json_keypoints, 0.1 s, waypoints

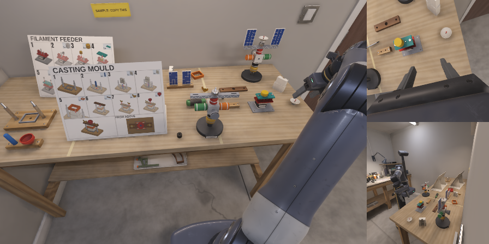R 548 -393 1055, 39 7 -92, 3 -100 -6, 65. Base. Head -5 47. Camera 20 143 1510, 68 -6 -73, -9 -100 0
{"arm": {"points": [501.8, -400.5, 1165.8, 546.8, -350.1, 1057.9, 549.7, -435.0, 1052.9]}, "base": [0.0, 0.0, 0.000], "head": [-0.087, 0.820]}

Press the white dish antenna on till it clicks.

{"arm": {"points": [502.3, -399.4, 1166.1, 547.0, -349.6, 1057.8, 549.8, -434.5, 1053.3]}, "base": [-12.9, -32.3, 0.000], "head": [-0.073, 0.818]}
